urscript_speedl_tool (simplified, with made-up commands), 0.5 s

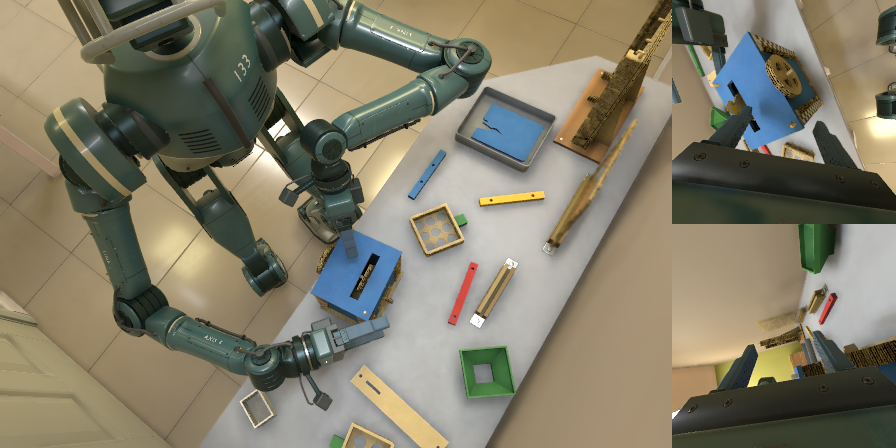R -26 889 136, 94 14 33, -13 99 -4, 78. L -80 884 313, 11 88 -47, -20 48 85, 86. Base. Camera 1045, -11 93 35, 99 11 0

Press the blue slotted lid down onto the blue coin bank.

right: speedl(in_tool([0.031, 0.004, -0.032, 0.00, 0.00, 0.00]), a=5)
right: rq_move(75)
left: speedl(in_tool([-0.001, -0.023, -0.047, 0.00, 0.00, 0.00]), a=5)
left: rq_move(56)
set_base([0.000, 0.000, 0.000])
